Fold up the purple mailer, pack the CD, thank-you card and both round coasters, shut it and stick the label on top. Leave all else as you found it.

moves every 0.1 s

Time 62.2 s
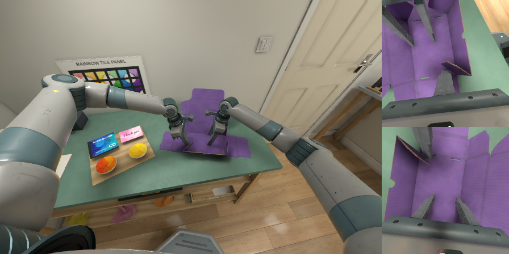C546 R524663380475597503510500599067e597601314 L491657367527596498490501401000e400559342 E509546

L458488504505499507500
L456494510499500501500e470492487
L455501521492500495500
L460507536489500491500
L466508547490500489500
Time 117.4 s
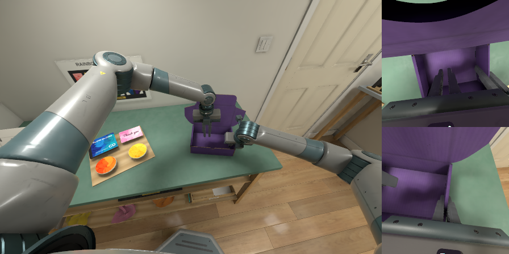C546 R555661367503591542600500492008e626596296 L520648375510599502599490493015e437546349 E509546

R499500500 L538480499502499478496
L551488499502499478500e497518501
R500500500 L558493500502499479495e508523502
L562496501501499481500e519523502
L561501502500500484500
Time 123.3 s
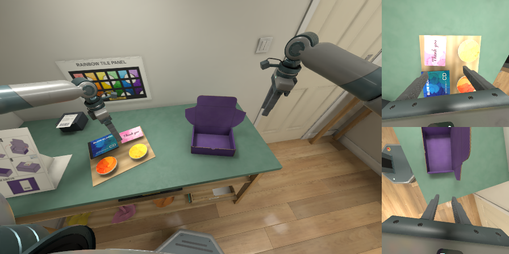C546 R582601372497600503527498596043e632553302 L394638369507600498563494423126e349549300 E509546

R519476503497480497500e495479504 L427503494502511507500
R520474503498482498500e497473501 L431502494502509506500
R516479502498487498500 L449501495
R510487500499493499500 L471500496501503503500
hold
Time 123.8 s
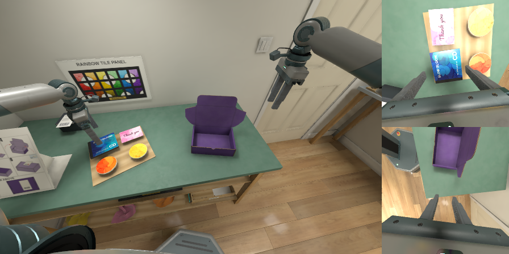C546 R588592374500600499508501600043e632545303 L373639367501600500556499417128e343551290 E509546

hold
hold
hold
hold
hold
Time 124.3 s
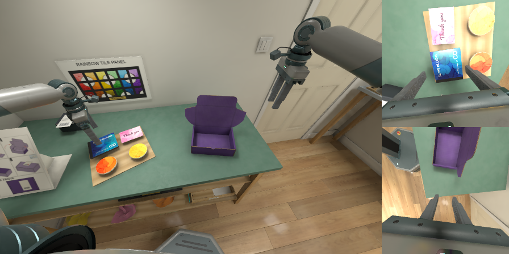C546 R588592373500600499508501600043e631545303 L373639367500600500555500417128e343551289 E509546

R501499498 L501498499
R502499497 L502497498
hold
R501499497
hold
hold
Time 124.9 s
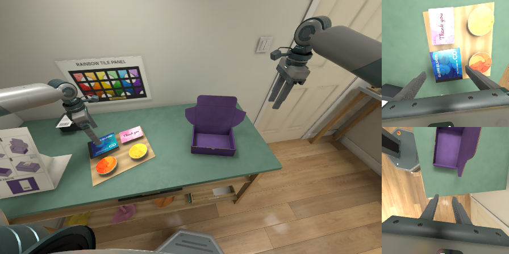C546 R588592373500600499508501600043e632545303 L373638367500600500555500417128e343551289 E509546

hold
L500520496497499498500
L499540494494499496500e509507517
L499549493493499495500e510509520
L500543495
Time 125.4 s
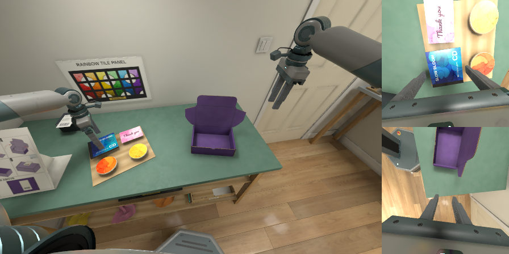C546 R588592373500600499508501600043e632545303 L373648366503600495556494417128e345552293 E509546

L501530495498500498500
L503519495
L503511495502500501500
L502506497504500503500
L501505498506500504500
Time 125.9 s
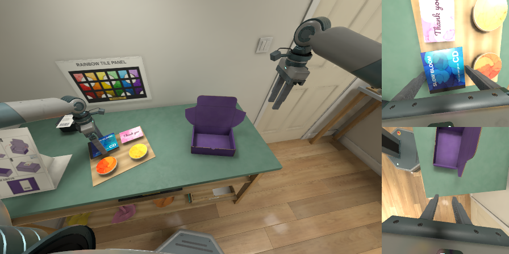C546 R588593373500600499508501600043e632545302 L373657364503600495556494417128e345555294 E509546

L501504499506500504500
L501503499505500503500
hold
hold
L500499500500500500490
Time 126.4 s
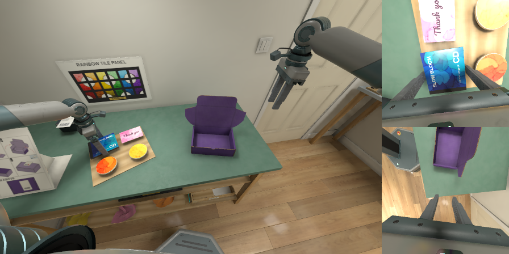C546 R588593373500600499508501600043e632545302 L373659364500600500556500417128e344555292 E509546

L500499500500500500500
L499499501
hold
hold
L501498499
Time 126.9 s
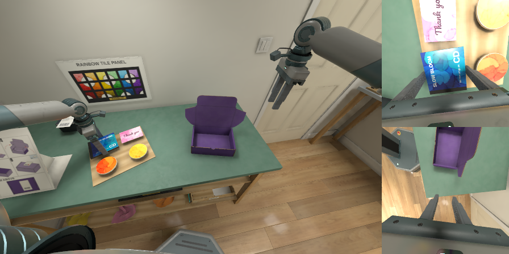C546 R588593373500600499508501600043e632545302 L373659365500600500556500417124e345555292 E509546

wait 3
L501498499500500500490
hold
hold
L508478499
L518460499500498500500
L535452500500494500500
L551458500500491500500e510486517
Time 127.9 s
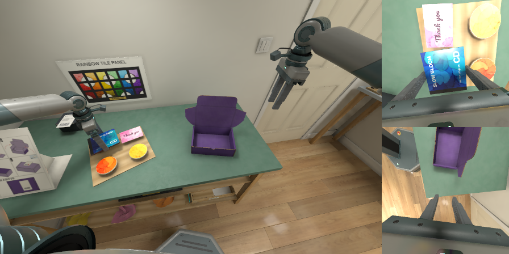C546 R588593373500600499508501600043e632545302 L379648365500600500559500419124e344553291 E509546

L563470501500488500500e517487529
L570481501500487500500e522488536
L573488501500486500500
L574493500500486500500
L575495500500486500500
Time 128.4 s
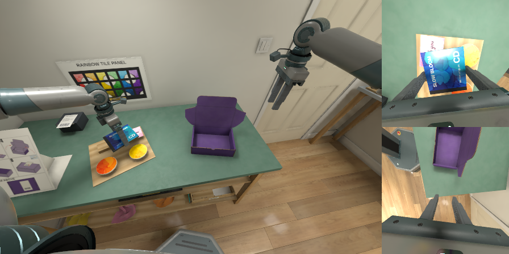C546 R588593373500600499508501600043e632545302 L406643366499600500573501431124e351549303 E509546

L575496500500486499500e537494545
L575496500500486499500
L575496500500486499500
L575496500500486499500
L575497500500486500500e551498544
